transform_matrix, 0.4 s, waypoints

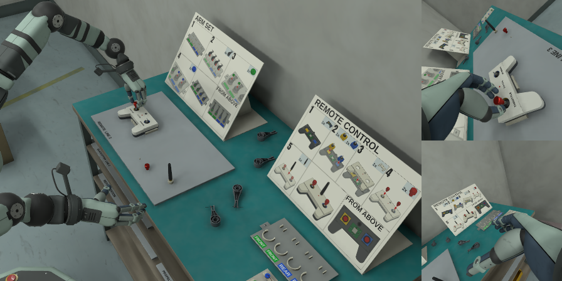R 511 -128 263, 41 82 -40, 86 -50 -13, 81, tips 13 -10 103, 18 89 104, 3 90 105, -11 90 102. L 437 501 65, 0 -1 -100, -76 65 0, 24, tips 12 -21 104, 20 -58 105, 5 -57 106, -8 -34 55. Base. Camera 715 -875 1099, -1 75 -66, 100 1 0
right matrix: 0.308 0.857 0.413 0.511 0.292 -0.498 0.816 -0.128 0.906 -0.131 -0.404 0.263; gripper: 0.081; thumb: 0.013 -0.010 0.103; index: 0.018 0.089 0.104; middle: 0.003 0.090 0.105; ring: -0.011 0.090 0.102
left matrix: -0.650 -0.760 -0.004 0.437 -0.760 0.650 -0.009 0.501 0.010 -0.003 -1.000 0.065; gripper: 0.024; thumb: 0.012 -0.021 0.104; index: 0.020 -0.058 0.105; middle: 0.005 -0.057 0.106; ring: -0.008 -0.034 0.055
base: 0.000 0.000 0.000

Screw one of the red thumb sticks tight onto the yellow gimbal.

right matrix: 0.307 0.857 0.413 0.511 0.291 -0.498 0.817 -0.128 0.906 -0.130 -0.403 0.264
left matrix: 0.163 -0.987 -0.012 0.435 -0.987 -0.163 -0.002 0.501 0.000 0.012 -1.000 0.064; thumb: 0.013 -0.022 0.104; middle: 0.005 -0.058 0.105
